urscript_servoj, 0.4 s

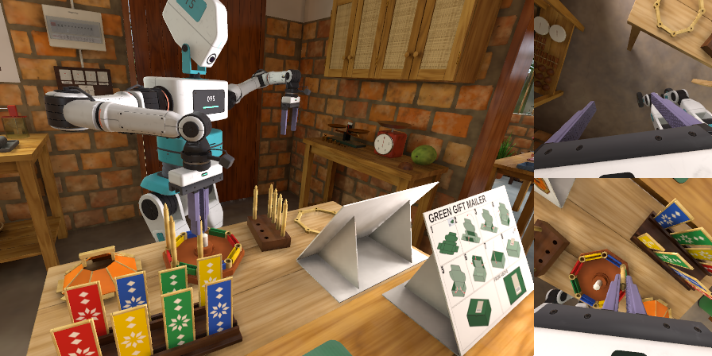R joints 96 74 -98 97 -89 87 31, 438 -434 171, 0 0 -100, -14 -99 0, 13. L joints -15 108 29 118 -68 93 -145, 350 375 300, 0 0 -100, 0 -100 0, 128. Torso joints 372. Base. Camera 837 -899 538, -40 85 -35, 90 44 6
servoj([1.6745, 1.2918, -1.7160, 1.6972, -1.5458, 1.5206, 0.5412]) # right
rq_move(230) # right
servoj([-0.2669, 1.8891, 0.5143, 2.0530, -1.1909, 1.6266, -2.5252]) # left
rq_move(0) # left
set_torso([0.372])
set_base([0.000, 0.000, 0.0000])

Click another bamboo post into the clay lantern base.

servoj([1.6772, 1.2901, -1.7493, 1.6957, -1.5477, 1.4900, 0.5404]) # right
rq_move(255) # right
servoj([-0.2664, 1.8909, 0.5156, 2.0514, -1.1888, 1.6275, -2.5258]) # left
